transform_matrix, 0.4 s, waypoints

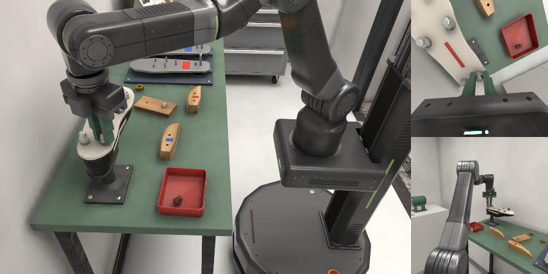R 609 309 170, 0 0 -100, -91 42 0, 16. Base. Camera 389 794 595, 2 -76 -65, -100 -5 2
matrix: -0.420 -0.907 0.000 0.609 -0.907 0.420 -0.002 0.309 0.002 -0.001 -1.000 0.170; gripper: 0.016
base: 0.000 0.000 0.000

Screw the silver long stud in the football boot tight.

matrix: -0.980 -0.201 0.001 0.609 -0.201 0.980 0.000 0.309 -0.001 0.000 -1.000 0.170; gripper: 0.000
